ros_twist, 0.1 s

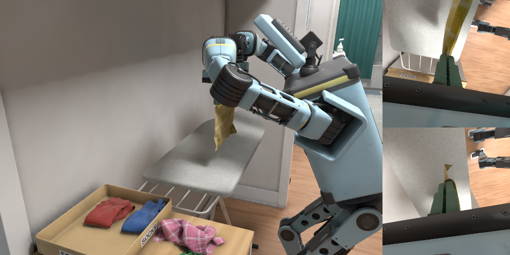R 408 -120 1171, -1 1 -100, -100 8 1, 2. L 432 118 1171, 1 0 -100, -100 8 -1, 2. Base. Camera 168 1257 1466, 29 -90 -33, -95 -31 -1

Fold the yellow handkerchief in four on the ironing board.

right_twist: {linear: {x: 0.000, y: 0.000, z: 0.000}, angular: {x: 0.00, y: 0.00, z: 0.00}}
right_gripper: {position: 0.006}
left_twist: {linear: {x: 0.000, y: 0.000, z: 0.000}, angular: {x: 0.00, y: 0.00, z: 0.00}}
left_gripper: {position: 0.003}
cmd_vel: {linear: {x: -0.004, y: 0.039}, angular: {z: 0.03}}
